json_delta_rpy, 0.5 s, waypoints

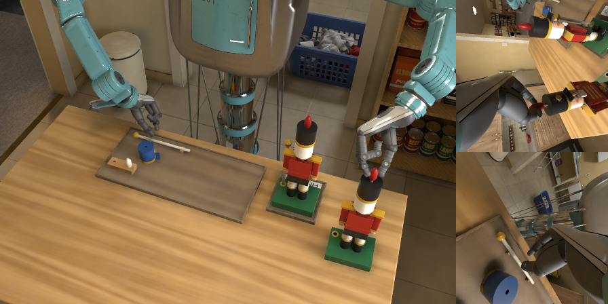R 364 -121 955, 16 42 -89, -98 -2 -19, 7, tips 15 31 124, 15 63 126, 7 43 74. L 506 506 1199, 65 22 -73, -32 95 0, 4, tips 15 -32 124, 16 -59 125, 7 -44 64. Base. Camera 1231 488 1972, -62 -27 -73, -39 92 -1

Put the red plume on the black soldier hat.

{"right": {"position": {"x": 0.1, "y": 0.0, "z": 0.0}, "thumb": {"thumb_x": 0.3, "thumb_y": -0.4, "thumb_z": 0.1}, "index": {"index_x": 0.5, "index_y": -0.3, "index_z": -0.1}, "middle": {"middle_x": 0.0, "middle_y": 0.0, "middle_z": 0.1}}, "left": {"position": {"x": 0.0, "y": -0.1, "z": -9.2}, "grip": 0.00, "thumb": {"thumb_x": 0.6, "thumb_y": -6.3, "thumb_z": -1.5}, "index": {"index_x": 0.8, "index_y": 5.5, "index_z": -1.1}, "middle": {"middle_x": -0.1, "middle_y": 0.0, "middle_z": -0.2}}}
